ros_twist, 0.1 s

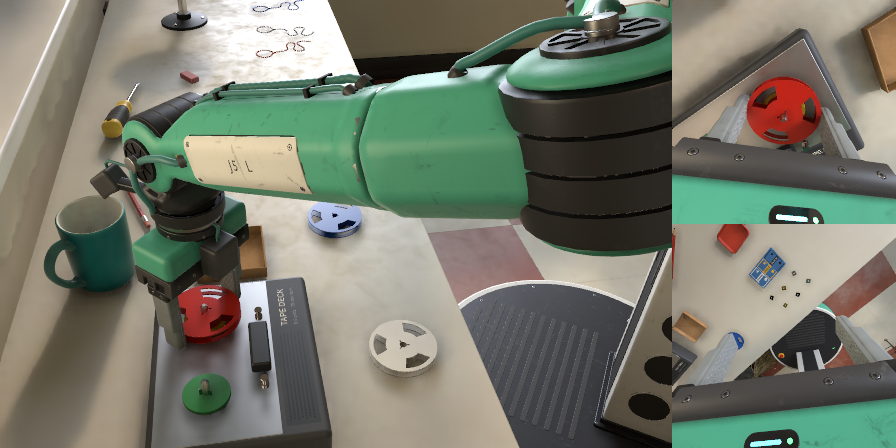R 573 71 359, 0 0 -100, 0 -100 0, 110. L 398 581 66, 1 0 -100, -14 -99 0, 75. Camera 56 968 576, 34 -71 -62, -90 -44 1

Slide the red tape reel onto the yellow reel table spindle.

right_twist: {linear: {x: 0.000, y: 0.000, z: 0.000}, angular: {x: 0.00, y: 0.00, z: 0.00}}
right_gripper: {position: 0.110}
left_twist: {linear: {x: 0.000, y: 0.000, z: 0.000}, angular: {x: 0.00, y: 0.00, z: 0.00}}
left_gripper: {position: 0.092}
